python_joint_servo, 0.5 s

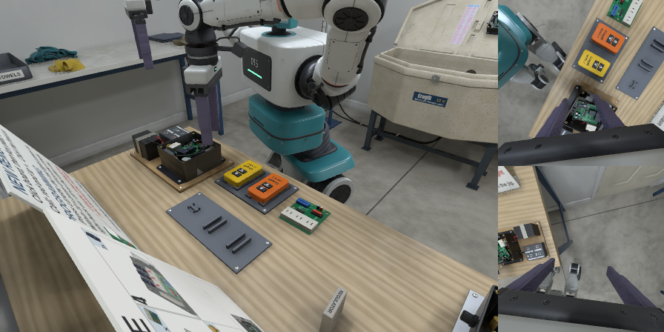R joints 141 27 -113 81 -47 100 -132, 440 -159 1103, 0 0 -100, 0 -100 0, 128. L joints -28 140 52 117 -48 81 25, 352 190 994, 0 1 -100, 53 85 1, 62. Torso joints 254. Base. Camera 517 820 1319, -32 -77 -55, -92 40 -2
right.servo_j([2.462, 0.478, -1.980, 1.418, -0.821, 1.754, -2.297])
right.gripper.move(0.128)
left.servo_j([-0.497, 2.438, 0.911, 2.043, -0.833, 1.415, 0.444])
left.gripper.move(0.062)
torso.move(0.254)
base.move(0.000, 0.000, 0.000)

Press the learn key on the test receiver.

right.servo_j([2.460, 0.478, -1.981, 1.420, -0.821, 1.752, -2.297])
left.servo_j([-0.784, 2.560, 1.184, 1.901, -0.941, 1.468, 0.127])
torso.move(0.255)
